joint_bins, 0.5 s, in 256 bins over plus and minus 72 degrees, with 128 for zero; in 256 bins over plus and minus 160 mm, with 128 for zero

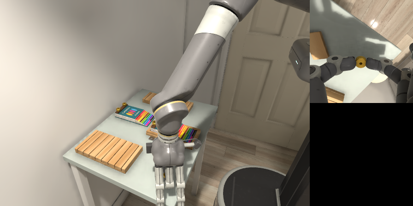R joints -40 68 7 78 -22 41 -73, 500 447 30, 0 0 -100, -43 90 0, 16, tips 0 -22 157, 30 101 174, 0 17 160, -30 101 174. Torso joints 893. Base. Camera 369 869 599, 32 -79 -53, -93 -37 -1

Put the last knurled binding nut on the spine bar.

142 118 124 142 139 122 144 2 128 128 128 128 125 129 128 128 128 128 126 129 128 128 128 128
